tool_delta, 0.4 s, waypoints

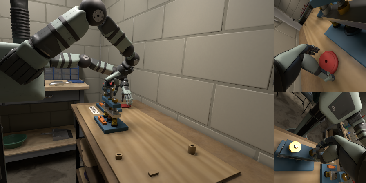R -120 177 824, 0 100 0, -100 0 1, 19, tips 11 24 104, 21 56 105, 5 56 105, -9 34 50. L -68 311 1164, 0 100 0, -47 0 88, 81, tips 13 13 102, 17 -92 103, 4 -92 104, -11 -93 101. Base. Camera 353, 1 19 98, 100 -6 0

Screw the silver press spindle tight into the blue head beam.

R502501500500501598485t503519493i498491497m500492497r500501498 L500500500t500500500i500500500m500500500r500500500 B500500500
